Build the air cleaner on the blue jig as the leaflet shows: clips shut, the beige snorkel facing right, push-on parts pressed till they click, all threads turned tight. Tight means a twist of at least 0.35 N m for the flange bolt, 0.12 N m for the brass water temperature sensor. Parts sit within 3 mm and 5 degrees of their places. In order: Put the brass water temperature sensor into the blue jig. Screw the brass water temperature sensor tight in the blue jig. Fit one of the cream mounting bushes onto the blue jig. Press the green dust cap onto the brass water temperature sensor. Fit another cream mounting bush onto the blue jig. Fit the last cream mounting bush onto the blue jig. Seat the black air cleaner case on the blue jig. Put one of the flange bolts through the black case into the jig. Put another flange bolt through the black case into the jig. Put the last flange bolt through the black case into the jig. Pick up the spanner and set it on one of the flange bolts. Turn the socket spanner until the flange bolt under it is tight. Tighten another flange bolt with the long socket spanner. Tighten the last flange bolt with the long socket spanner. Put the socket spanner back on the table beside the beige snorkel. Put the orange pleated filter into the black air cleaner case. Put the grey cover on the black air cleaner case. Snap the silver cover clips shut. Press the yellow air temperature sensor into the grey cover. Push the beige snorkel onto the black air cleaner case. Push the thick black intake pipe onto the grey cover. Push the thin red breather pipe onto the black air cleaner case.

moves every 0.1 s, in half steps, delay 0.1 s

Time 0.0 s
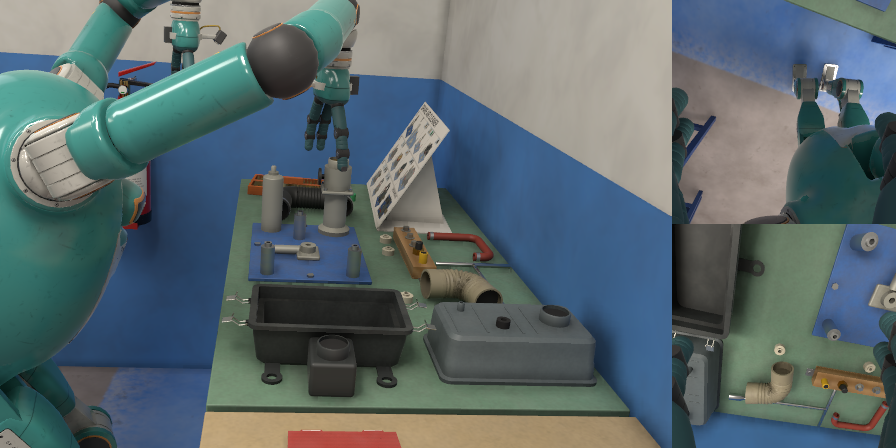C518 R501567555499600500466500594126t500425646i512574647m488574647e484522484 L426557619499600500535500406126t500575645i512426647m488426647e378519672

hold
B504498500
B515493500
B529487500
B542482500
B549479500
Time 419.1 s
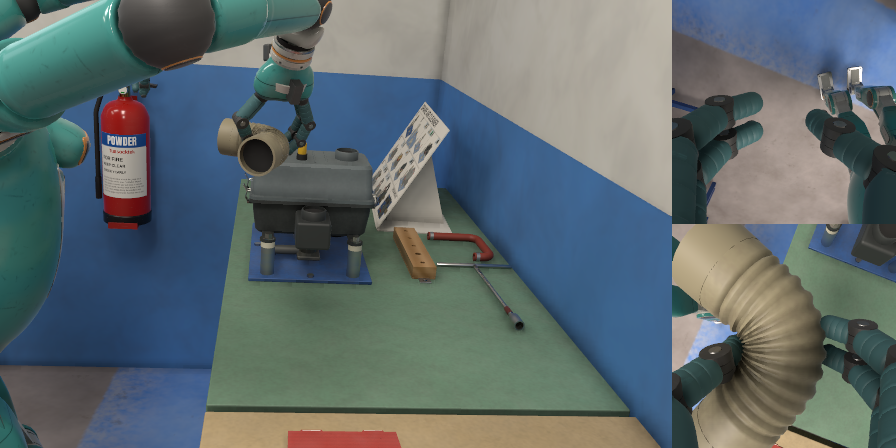C518 R478558523481591537587498549048t500467645i512532646m488532646e459508434 L399557634497600504535504406030t500524646i512477646m488477646e331517649

R519510567511488444500
R519512567511490444500
R519514567508490445500
R518516566504490443500
R516516567503490442500e517482557
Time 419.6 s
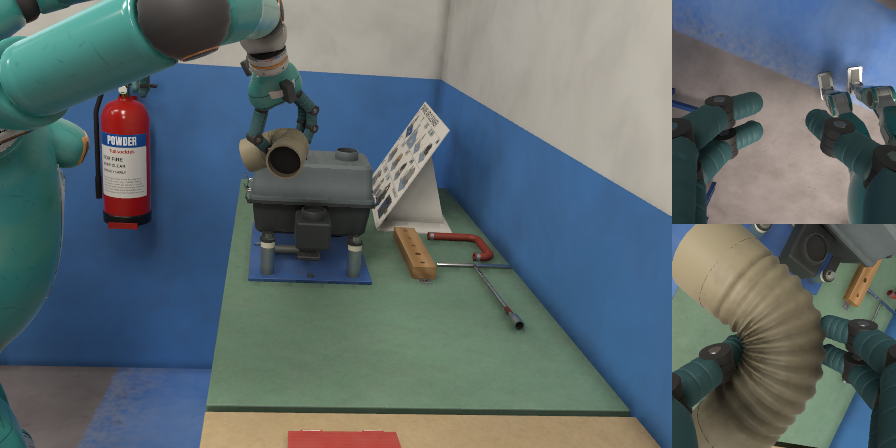C518 R485561541523587544569454556048t500467645i512532646m488532646e462506440 L399557634497600504535504406030t500524646i512477646m488477646e331517649

R515516569500492442500e521484572
R516520567495494444500e527498586
R516524570494496442500e530508600
R518526569493498444500e525512611
R518526569491498442500
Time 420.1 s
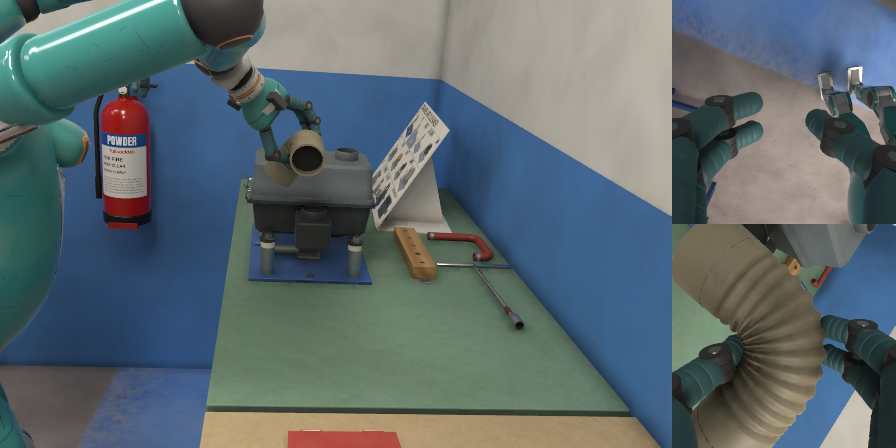C518 R489566558558568544536430561048t500467645i512532646m488532646e468505461 L399557634497600504535505406030t500524646i512477646m488477646e331517649

R518524572488500442500
R518530569487502447500
R516544559489504454500
R513554545490504464500
R506538525494502478500
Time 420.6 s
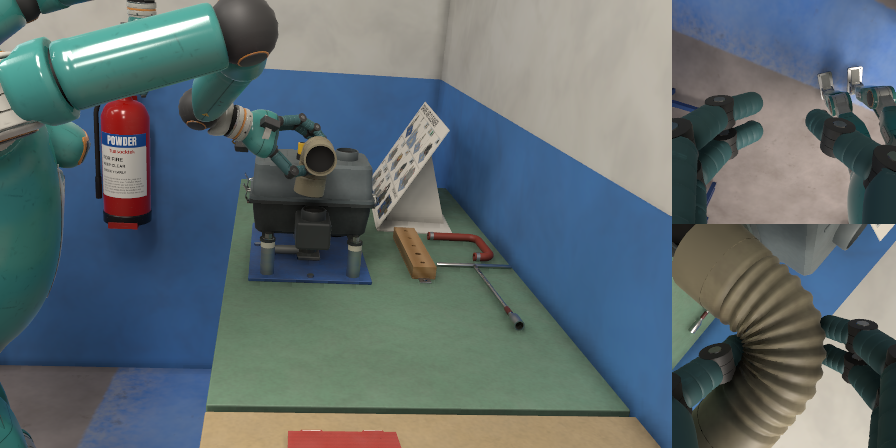C518 R495575577585535538499428570048t500467645i512532646m488532646e470513494 L399557634497600504535505406030t500524646i512477646m488477646e331517649

hold
R500500497
hold
hold
R501500501
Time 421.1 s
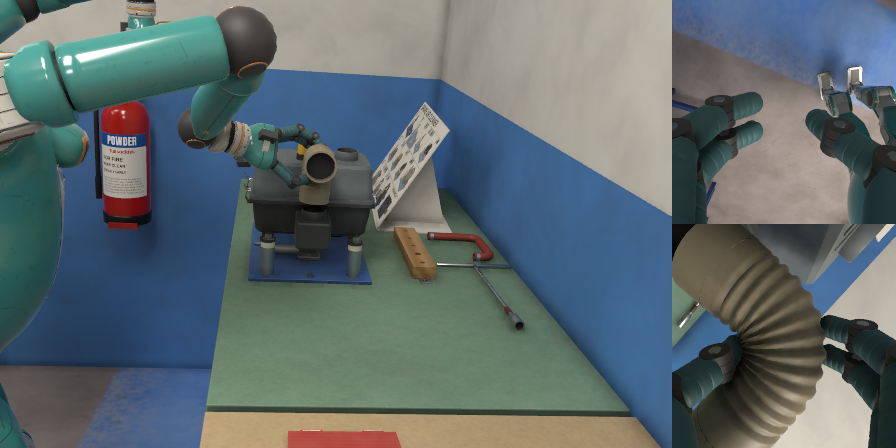C518 R496578579588530537494430571048t500467645i512532646m488532646e469518501 L399557634497600504535504406030t500524646i512477646m488477646e331517649

R501508501
R500520503503500497500
R500524503
hold
R499502501
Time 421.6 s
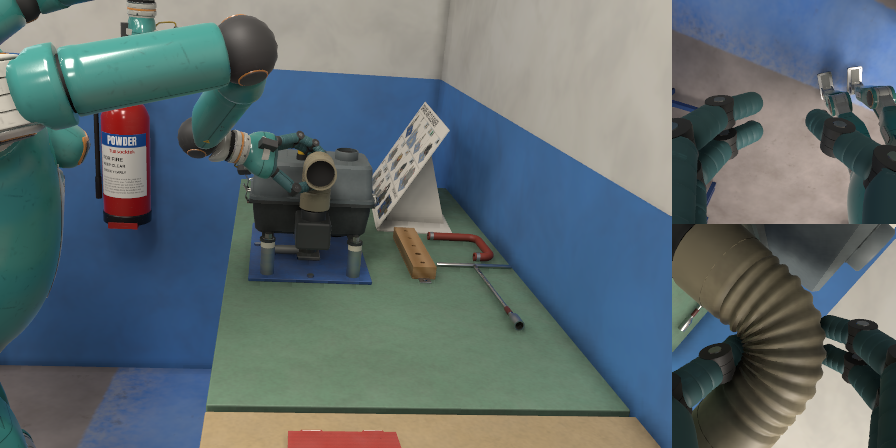C518 R496582579588529537494429570048t500467645i512532646m488532646e469521503 L399558634497600504535504406030t500524646i512477646m488477646e331517649

hold
hold
R500502500
R500506500
R500510500
R500510500
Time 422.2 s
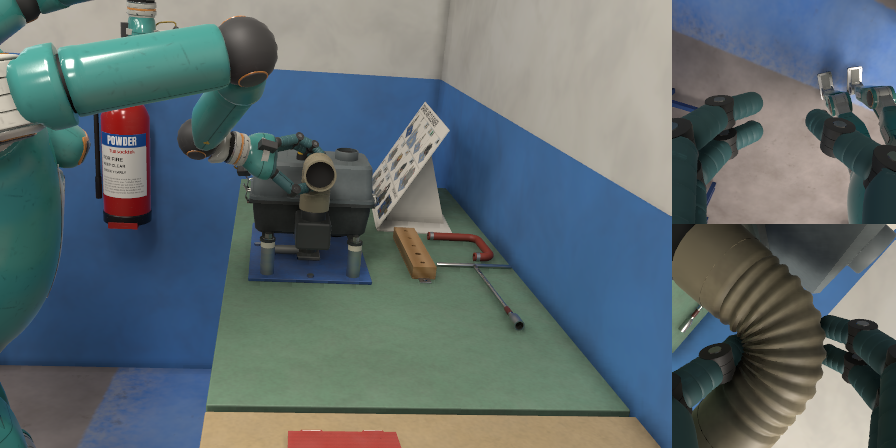C518 R496583579588529537493429570048t500467645i512532646m488532646e469521503 L399557634497600504535504406030t500524646i512477646m488477646e331517649

R501510499
R500512500
R500512500
R500512500
R500510500
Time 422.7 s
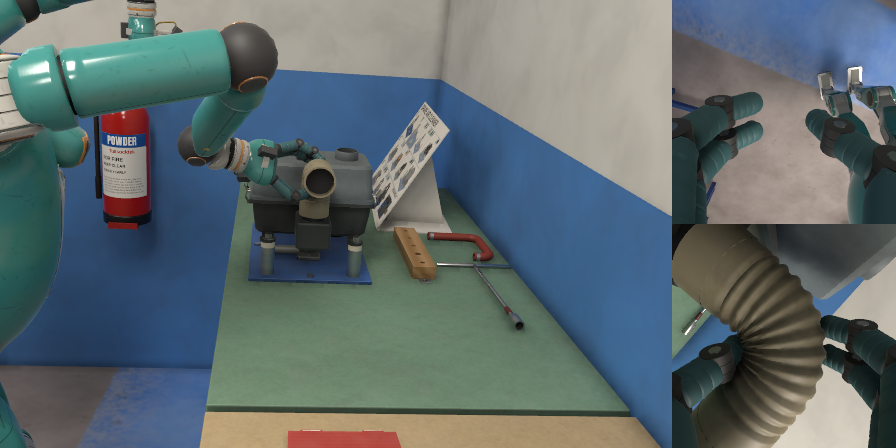C518 R496585579588529537494429570048t500467645i512532646m488532646e470523504 L399557634497600504535504406030t500524646i512477646m488477646e331517649

R500510500
R500512500
R501514501
R501502501500500500500
R501498501
